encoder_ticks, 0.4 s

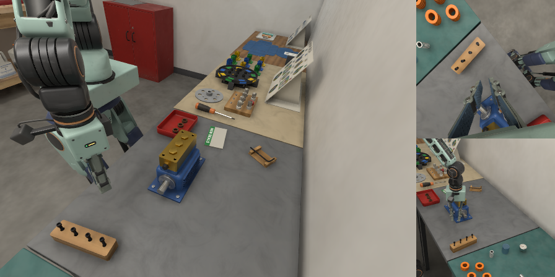R joints 42 26 -4 113 4 42 -113, 342 -315 132, 0 1 -100, -90 43 1, 21. Torso joints 389. Base. Camera 651 -516 541, -22 73 -64, 92 37 10
2524,2345,1997,3330,2090,2525,763,21,389,0,0,2048

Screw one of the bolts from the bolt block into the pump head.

2616,2439,1974,3267,2121,2490,741,21,389,0,0,2048
